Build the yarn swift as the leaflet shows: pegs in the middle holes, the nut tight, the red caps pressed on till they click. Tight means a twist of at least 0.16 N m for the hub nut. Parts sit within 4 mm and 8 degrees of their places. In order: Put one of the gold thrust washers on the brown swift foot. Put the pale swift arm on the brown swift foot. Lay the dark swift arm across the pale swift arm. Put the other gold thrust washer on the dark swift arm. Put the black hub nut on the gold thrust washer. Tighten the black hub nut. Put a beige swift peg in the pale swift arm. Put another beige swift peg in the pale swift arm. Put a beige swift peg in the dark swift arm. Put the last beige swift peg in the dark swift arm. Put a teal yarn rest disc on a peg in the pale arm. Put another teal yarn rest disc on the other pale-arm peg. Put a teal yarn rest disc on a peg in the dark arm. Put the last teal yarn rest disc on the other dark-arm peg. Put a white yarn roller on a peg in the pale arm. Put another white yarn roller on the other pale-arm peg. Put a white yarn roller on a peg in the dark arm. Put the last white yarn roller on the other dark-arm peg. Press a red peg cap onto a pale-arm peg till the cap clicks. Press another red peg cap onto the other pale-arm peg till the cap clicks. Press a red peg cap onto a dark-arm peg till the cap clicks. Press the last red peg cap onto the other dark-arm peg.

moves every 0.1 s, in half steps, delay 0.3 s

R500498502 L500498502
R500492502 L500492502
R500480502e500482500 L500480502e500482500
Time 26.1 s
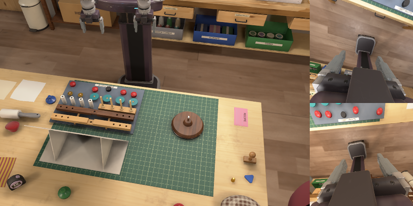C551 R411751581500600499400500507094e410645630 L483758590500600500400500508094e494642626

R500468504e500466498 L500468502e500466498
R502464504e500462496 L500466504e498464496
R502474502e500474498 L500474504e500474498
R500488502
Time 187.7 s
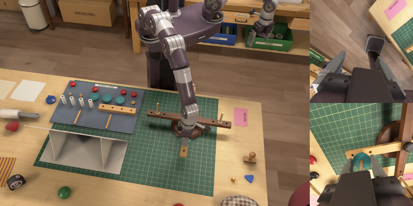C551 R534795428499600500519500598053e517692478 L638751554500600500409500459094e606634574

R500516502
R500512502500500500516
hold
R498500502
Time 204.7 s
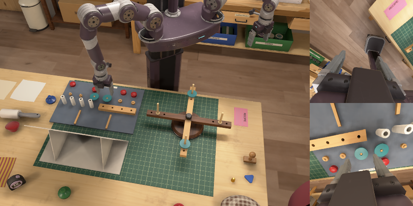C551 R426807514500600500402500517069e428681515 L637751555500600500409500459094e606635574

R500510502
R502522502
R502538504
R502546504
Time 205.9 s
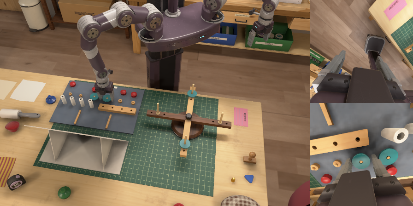C551 R426821515500600500402500517062e425694514 L637751555500600500409500459094e606635574

hold
hold
hold
R500494502500500500493
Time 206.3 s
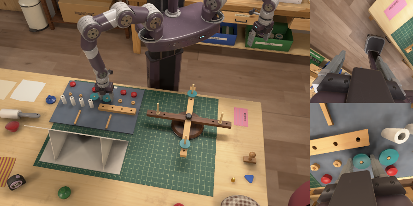C551 R426821514500600500401500517053e425695514 L637751554500600500409500459094e606635574

R500486502
R504476498
R510464490
R521456479
R539456459
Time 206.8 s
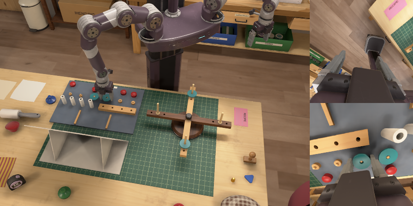C551 R426819514500600500401500517053e426692514 L637751554500600500409500459094e606635574

R556458439
R570460424
R580462412
R582466410
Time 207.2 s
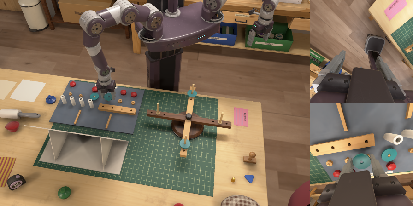C551 R432811508500600500402500517053e431685509 L637751555500600500409500459094e606635574

R586466412
R588466416498500500500
R592468422
R596468427500500500500
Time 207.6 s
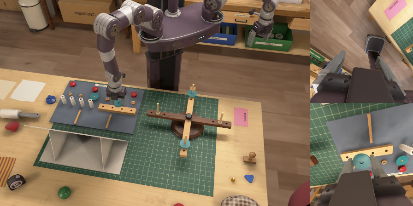C551 R449803488500600500402500517053e449677493 L637751554500600500409500459094e606635574

R600466429
R606464433
R610462439
R613462447
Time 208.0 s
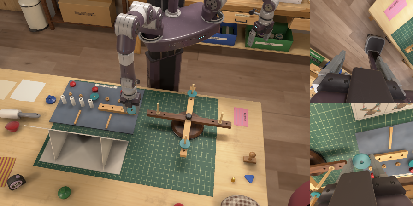C551 R469796471500600500402499518053e471671484 L637751554500600500409500459094e606635574

R617464455
R619464461
R621464469500502498500
R623464475
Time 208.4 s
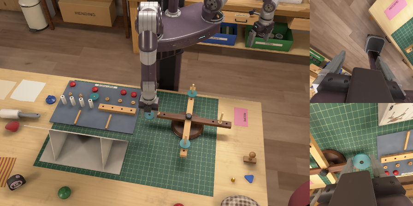C551 R497787457499600500402499518053e496665483 L637751554500600500409500459094e606635574

R624464483
R624464489
R624466497
R624468503
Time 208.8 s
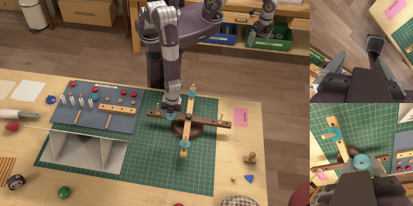C551 R520780452499600500402499519053e509664486 L637751554500600500409500459094e606635574

R624468509
R626468513
R620472515500500500500
R610478515
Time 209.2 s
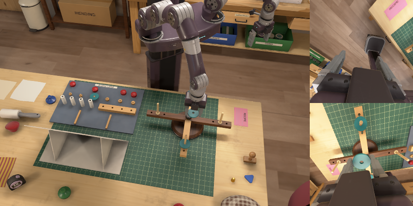C551 R547773451500600500402500518053e523664491 L638751554500600500409500459094e606634574

R594488512
R574500510
R554510507
R530520505
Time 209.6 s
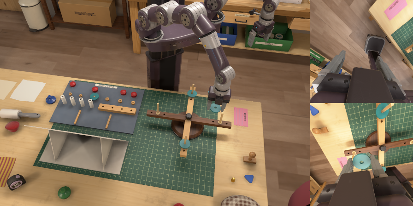C551 R572768455499600500402499518053e536667497 L638751555500600500409500459094e606634574

R510526502
R500522502
R498512500
hold
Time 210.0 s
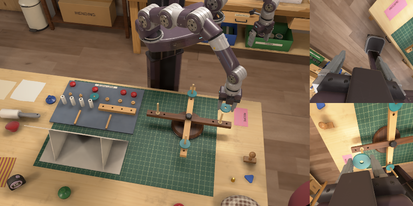C551 R583771456499600501402499518053e543674498 L638751555500600500409500459094e606634574

hold
hold
hold
hold
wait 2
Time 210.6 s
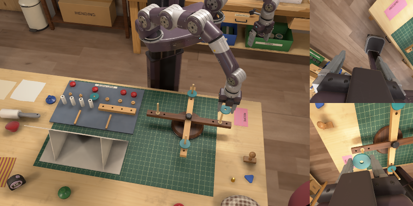C551 R583773456500600500402500518053e544676497 L638751555500600500409500459094e606634574

hold
R496504506
R498510510
R498520514
R498528518
R497532520
R498532518
R498524510
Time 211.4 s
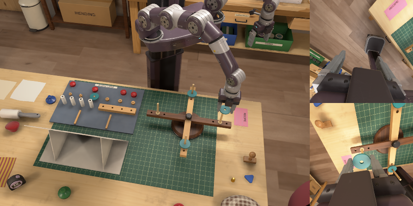C551 R583776458500600500402500518053e545677498 L638751555500600500409500459094e606634574

R496514502
R494512498
R494514496
R496518498
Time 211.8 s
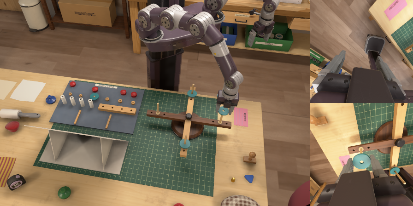C551 R583783461500600500402500518053e546681498 L638751555500600500409500459094e606634574

R498520502
R498512502
hold
hold
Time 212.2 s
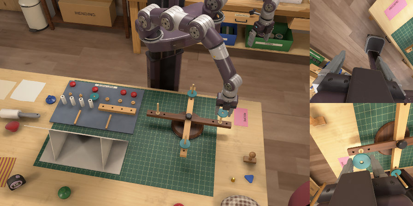C551 R582787460500600501402500518053e546683497 L638751555500600500409500459094e606634574

hold
R498504502
R498514502
R498528502
R496538500
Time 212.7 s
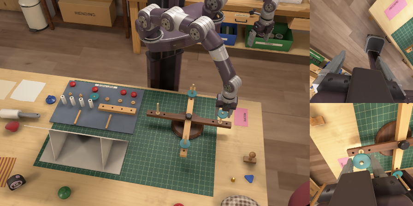C551 R583788460500600500402500518053e547684497 L638751555500600500409500459094e606634574

R496546500
R498546500498500498500
R498538502
R498526502
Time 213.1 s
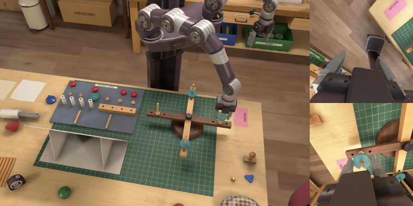C551 R583794460499600501402499518053e548689496 L638751555500600500409500459094e606635574

R496518502
R496510502500500500516
R498504502
R498500500
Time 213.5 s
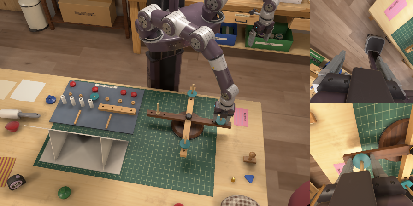C551 R583803460500600500402500518053e549697495 L638751555500600500409500459094e606634574

hold
hold
R498490502
R498480502
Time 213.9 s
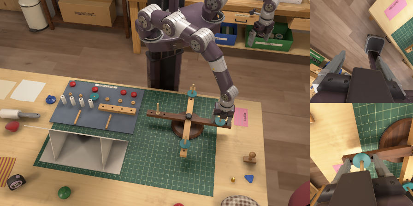C551 R583805460500600500402500518069e549698495 L638751555500600500409500459094e606634574

R498462502
R496446502
R496428502
R492420500
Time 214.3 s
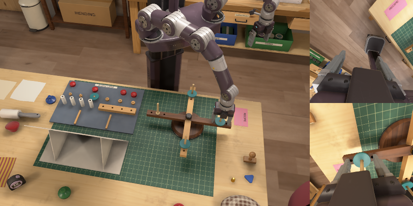C551 R583803460500600500402500518069e548696495 L638751554500600500409500459094e606634574

R476424497
R454436493
R424454488
R398470483
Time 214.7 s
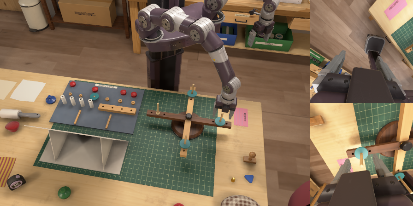C551 R582789460500600500402500518069e547684497 L638751555500600500409500459094e606634574

R382486481
R375498479
R370508481
R370512485
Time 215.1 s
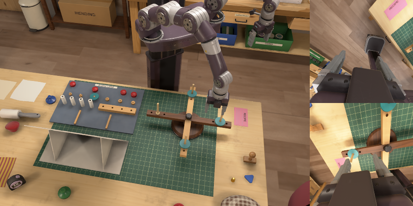C551 R568779457501600500402501518069e537671495 L638751555500600500409500459094e606635574

R370512489
R372512495
R372512501
R372514507e425494476 Le498500498
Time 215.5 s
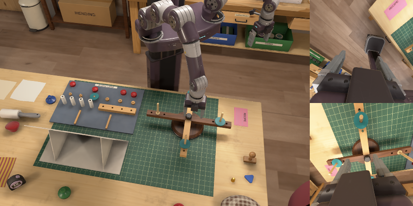C551 R541780453501600500402501518069e523666490 L638751554500600500409500459094e606635574

R372514513500500500500
R373516519
R373516527
R375514533
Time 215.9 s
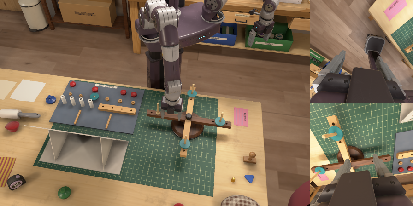C551 R514783452501600500402501518069e507664485 L637751555500600500409500459094e606635574

R379514541
R383514547
R385514553
R386514559500498502497
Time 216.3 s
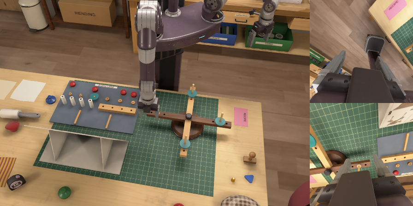C551 R487786457501600500402501518069e488665484 L637751554500600500409500459094e606635574

R390514565
R394514571
R398514577
R402514583
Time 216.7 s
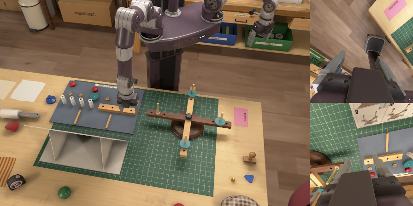C551 R462790468501600500402501518066e469666488 L637751554500600500409500459094e606635574

R406514586
R408514590
R412514592
R414516592
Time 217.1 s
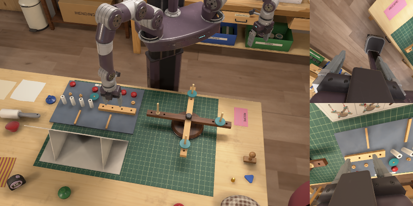C551 R440793484501600500402501517066e450668497 L637751554500600500409500459094e606635574

R422520588
R430522578
R442526561
R457528545
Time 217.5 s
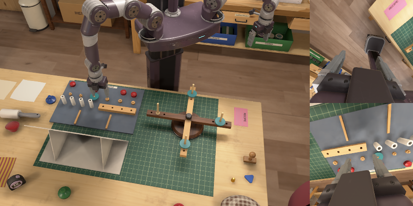C551 R420796503501600500402501517066e434671512 L637751554500600500409500459094e606635574

R475532527
R490532514
R498524506500500500500
R500512502
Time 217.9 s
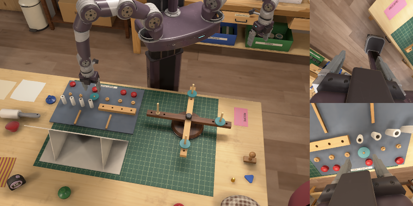C551 R408802516500600500402500517066e425678523 L637751555500600500409500459094e606635574

R502506502
hold
hold
hold
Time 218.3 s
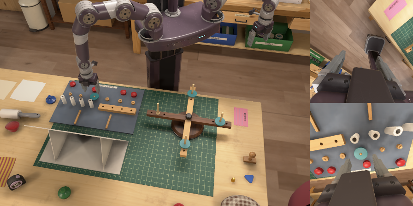C551 R406807518501600500402501518066e423683524 L637751554500600500409500459094e606635574

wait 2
R504498500
R506498500
hold
R502498500
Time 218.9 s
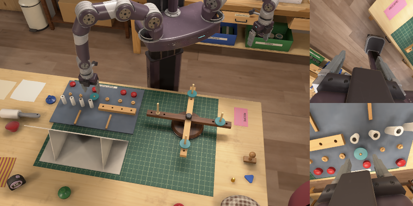C551 R406808518500600500402500518066e423683524 L637751555500600500409500459094e606635574

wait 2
R502506502
R502516502
R502530502
R504544502
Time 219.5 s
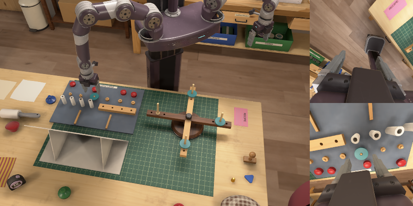C551 R407808518500600500402500518066e423683524 L637751555500600500409500459094e606635574

R504544502
R502536500
R500524500
R502516502500500502493
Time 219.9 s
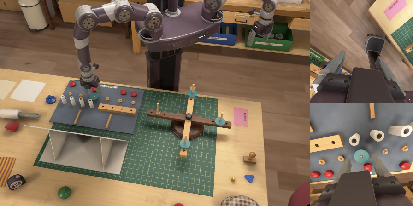C551 R407816518501600500402501517066e421692523 L637751555500600500409500459094e606635574

R502506502
R502500500500500500493
hold
R502498500500500500493
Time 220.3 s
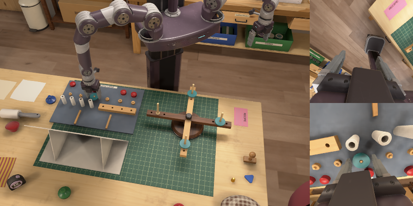C551 R407821518500600500402500517059e421695523 L637751555500600500409500459094e606635574

hold
R502498502500500502493
R502490502
R502480500
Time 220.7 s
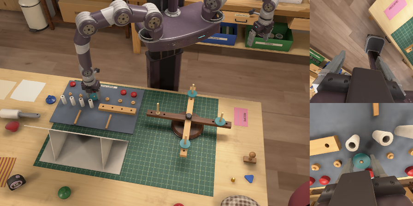C551 R407821518500600500402500517053e421696523 L637751555500600500409500459094e606635574

R502466498
R506452494
R519438480500500498500
R533430461
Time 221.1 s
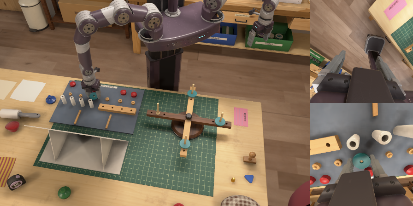C551 R407819518500600500402500517053e421694523 L637751555500600500409500459094e606635574

R550434439
R564442422
R574450414
R582454414
